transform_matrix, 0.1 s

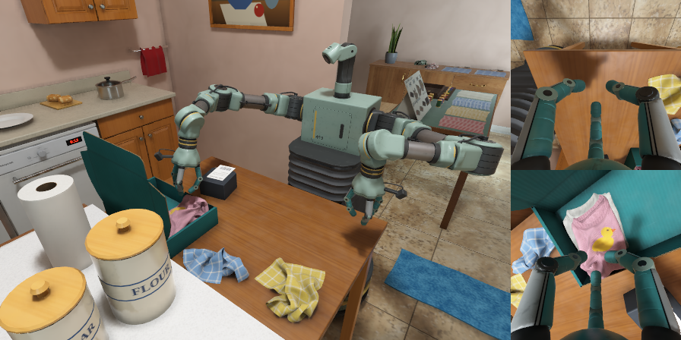R 682 -258 146, 29 2 -96, -82 -51 -26, 31, tips 0 -23 147, 20 12 146, -21 12 146. L 434 278 129, 0 0 -100, 86 50 0, 36, tips 0 26 146, 23 -13 147, -23 -13 147. Base. Camera 1204 470 710, -68 -54 -50, -61 79 -1
right matrix: 0.491 -0.822 0.289 0.682 -0.861 -0.508 0.019 -0.258 0.131 -0.259 -0.957 0.146; gripper: 0.031; thumb: 0.000 -0.023 0.147; index: 0.020 0.012 0.146; middle: -0.021 0.012 0.146
left matrix: -0.502 0.865 -0.003 0.434 0.865 0.502 0.004 0.278 0.005 -0.001 -1.000 0.129; gripper: 0.036; thumb: 0.000 0.026 0.146; index: 0.023 -0.013 0.147; middle: -0.023 -0.013 0.147
base: 0.000 0.000 0.000

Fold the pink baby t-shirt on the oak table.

right matrix: 0.348 -0.863 0.367 0.707 -0.929 -0.370 0.010 -0.262 0.127 -0.344 -0.930 0.141; gripper: 0.032; thumb: 0.000 -0.024 0.147; index: 0.021 0.012 0.146; middle: -0.021 0.012 0.147
left matrix: -0.502 0.865 -0.004 0.434 0.865 0.502 0.003 0.278 0.004 -0.002 -1.000 0.129; gripper: 0.037; index: 0.024 -0.014 0.147
base: 0.000 0.000 0.001
